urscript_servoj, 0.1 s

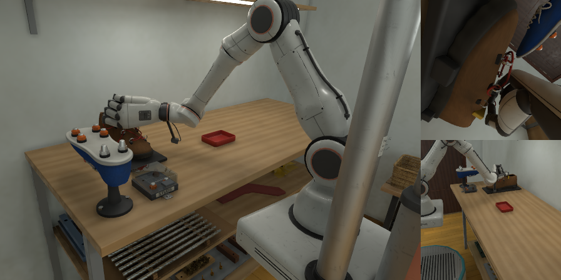R joints -12 31 111 -29 -76 -41, 749 308 144, 95 31 2, -32 95 1, 0, tips 22 57 154, 28 75 157, 9 63 94, -14 60 83, -30 58 76. Torso joints 390. Base. Camera -253 597 445, 75 -55 -37, -58 -82 4
servoj([-0.2013, 0.5326, 1.9452, -0.5024, -1.3266, -0.7109])
rq_move(255)
set_thumb([0.022, 0.057, 0.154])
set_index([0.028, 0.075, 0.157])
set_middle([0.009, 0.063, 0.094])
set_ring([-0.014, 0.060, 0.083])
set_little([-0.030, 0.058, 0.076])
set_torso([0.390])
set_base([0.000, 0.000, 0.0000])

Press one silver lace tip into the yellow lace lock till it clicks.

servoj([-0.2007, 0.5407, 1.9454, -0.4993, -1.3288, -0.7159])
set_thumb([0.026, 0.071, 0.147])
set_index([0.029, 0.061, 0.148])
set_little([-0.030, 0.058, 0.075])
